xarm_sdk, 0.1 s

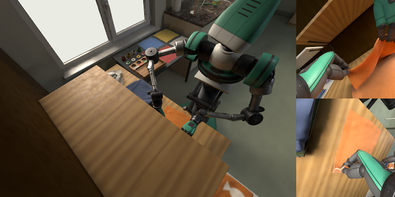R 573 -167 83, 74 -3 -67, -59 45 -67, 0, tips 15 42 124, 22 49 125, 5 51 125, -12 47 122, -28 49 110. L 561 38 89, 72 -3 -69, -69 3 -72, 0, tips 15 -41 125, 22 -51 126, 3 -46 125, -13 -47 122, -28 -49 109. Base. Camera 879 113 949, -41 -41 -81, -65 76 -6
right.set_servo_cartesian([572.7, -167.1, 83.5, -135.2, 18.4, -110.1])
right.set_gripper_position(0)
right.move_thumb(14.9, 41.7, 124.5)
right.move_index(21.9, 49.3, 125.4)
right.move_middle(4.8, 51.1, 125.1)
right.move_ring(-12.5, 47.1, 121.9)
right.move_little(-27.7, 48.6, 109.6)
left.set_servo_cartesian([560.8, 37.6, 88.8, -133.6, 0.0, -92.7])
left.set_gripper_position(0)
left.move_thumb(15.1, -41.4, 124.6)
left.move_index(21.8, -51.2, 125.9)
left.move_middle(3.1, -46.2, 125.3)
left.move_ring(-12.5, -47.3, 121.7)
left.move_little(-28.1, -49.4, 109.2)
base.move(0.0, 0.0, 0.0)

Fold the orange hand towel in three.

right.set_servo_cartesian([553.6, -167.9, 65.6, -137.4, 17.8, -110.8])
right.move_thumb(21.6, 86.2, 95.7)
right.move_index(18.0, 22.7, 110.8)
right.move_middle(5.0, 37.8, 117.7)
right.move_ring(-12.4, 46.6, 121.7)
right.move_little(-27.7, 48.5, 109.6)
left.set_servo_cartesian([540.9, 36.4, 70.5, -133.2, -0.2, -92.7])
left.move_thumb(22.1, -86.0, 96.1)
left.move_index(18.0, -24.6, 111.7)
left.move_middle(5.9, -33.9, 117.6)
left.move_ring(-12.5, -47.7, 121.7)
left.move_little(-28.0, -49.3, 109.2)
